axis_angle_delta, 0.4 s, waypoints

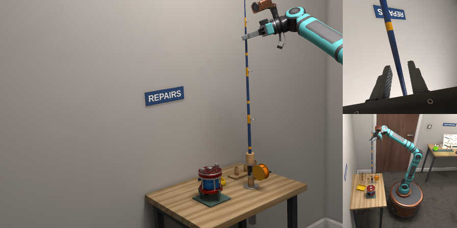R 570 141 696, 53 80 -26, -83 55 0, 30. Base. Camera -817 1087 722, 90 -37 -20, -40 -92 -8

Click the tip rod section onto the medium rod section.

position: -2.2 -3.1 0.8; rotation: 0.38 -0.70 -0.60 0.7; gripper: 3.4
base: 0.0 0.1 0.0
